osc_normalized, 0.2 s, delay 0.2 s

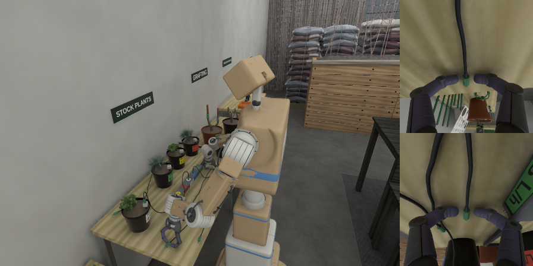R 390 -371 1, 4 -38 -92, 100 -3 5, 26, tips 0 -22 130, 0 21 131. L 355 327 0, 13 35 -93, -97 23 -5, 26, tips 0 21 129, 0 -21 130. Base. Camera -151 977 983, 38 -83 -42, -92 -39 -5

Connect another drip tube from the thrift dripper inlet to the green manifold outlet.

[0.000, 0.000, 0.000, 0.000, 0.000, 0.000, 0.73, 0.000, 0.027, 0.000, 0.000, -0.031, -0.001, 0.000, 0.000, 0.000, 0.000, 0.000, 0.000, 0.72, 0.000, -0.026, 0.002, 0.000, 0.032, 0.001, 0.000, 0.000, 0.000]
